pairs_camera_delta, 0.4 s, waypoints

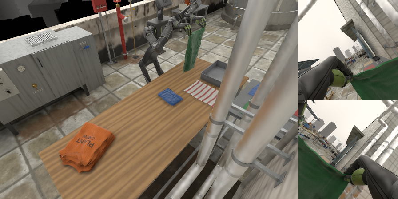R 391 -628 1572, 52 85 9, 56 -25 -79, 0, tips 13 40 126, 21 52 126, 5 52 126, -12 47 121, -28 49 109. L 558 -751 1691, 53 84 9, -53 25 81, 0, tips 14 -39 125, 22 -50 126, 4 -53 126, -12 -47 122, -28 -49 109. Base. Camera 1113, -4 -73 -68

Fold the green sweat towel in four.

R: position x=+2 y=+2 z=-1 thumb thumb_x=+6 thumb_y=+37 thumb_z=-17 index index_x=-2 index_y=-21 index_z=-9 middle middle_x=+0 middle_y=-11 middle_z=-6 ring ring_x=+0 ring_y=+0 ring_z=+0 little little_x=+0 little_y=+0 little_z=+0 | L: position x=+2 y=+2 z=-1 thumb thumb_x=+5 thumb_y=-35 thumb_z=-17 index index_x=-4 index_y=+19 index_z=-9 middle middle_x=+1 middle_y=+12 middle_z=-6 ring ring_x=+0 ring_y=-1 ring_z=+0 little little_x=+0 little_y=-1 little_z=+0 | base forward=-9 left=+0 turn_left=+0.0
